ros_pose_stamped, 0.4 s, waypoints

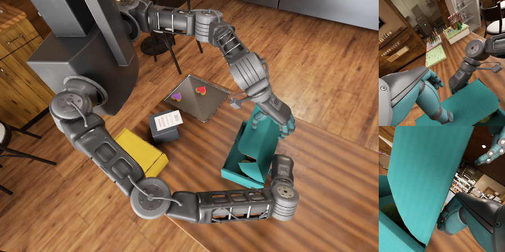R 641 -189 53, 6 35 -93, 14 92 36, 0, tips 14 42 123, 21 51 125, 4 50 125, -12 51 122. L 589 -151 238, -8 2 -100, -96 28 8, 66, tips 15 -6 125, 21 -86 126, 4 -88 125, -12 -86 121. Base. Camera 497 -547 839, -22 53 -82, 97 18 -14
right_pose: {position: {x: 0.6410, y: -0.1886, z: 0.0531}, orientation: {x: 0.072, y: 0.981, z: 0.180, w: 0.017}}
right_gripper: {position: 0.0000}
right_thumb: {thumb_x: 0.0139, thumb_y: 0.0416, thumb_z: 0.1232}
right_index: {index_x: 0.0212, index_y: 0.0507, index_z: 0.1253}
right_middle: {middle_x: 0.0044, middle_y: 0.0496, middle_z: 0.1247}
right_ring: {ring_x: -0.0125, ring_y: 0.0511, ring_z: 0.1220}
left_pose: {position: {x: 0.5894, y: -0.1511, z: 0.2377}, orientation: {x: 0.600, y: -0.799, z: -0.031, w: 0.025}}
left_gripper: {position: 0.0660}
left_thumb: {thumb_x: 0.0153, thumb_y: -0.0058, thumb_z: 0.1246}
left_index: {index_x: 0.0212, index_y: -0.0859, index_z: 0.1255}
left_middle: {middle_x: 0.0042, middle_y: -0.0877, middle_z: 0.1251}
left_ring: {ring_x: -0.0122, ring_y: -0.0865, ring_z: 0.1212}
base: {forward: 0.0000, left: 0.0000, turn_left: 0.000}

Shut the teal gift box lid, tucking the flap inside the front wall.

right_pose: {position: {x: 0.6408, y: -0.1891, z: 0.0531}, orientation: {x: 0.072, y: 0.981, z: 0.180, w: 0.017}}
right_thumb: {thumb_x: 0.0148, thumb_y: 0.0432, thumb_z: 0.1228}
right_index: {index_x: 0.0216, index_y: 0.0486, index_z: 0.1246}
right_middle: {middle_x: 0.0045, middle_y: 0.0488, middle_z: 0.1243}
left_pose: {position: {x: 0.5365, y: -0.1359, z: 0.1895}, orientation: {x: 0.599, y: -0.799, z: -0.033, w: 0.027}}
left_gripper: {position: 0.0492}
left_thumb: {thumb_x: 0.0155, thumb_y: -0.0180, thumb_z: 0.1246}
left_index: {index_x: 0.0212, index_y: -0.0790, index_z: 0.1255}
left_middle: {middle_x: 0.0042, middle_y: -0.0811, middle_z: 0.1251}
left_ring: {ring_x: -0.0122, ring_y: -0.0815, ring_z: 0.1213}
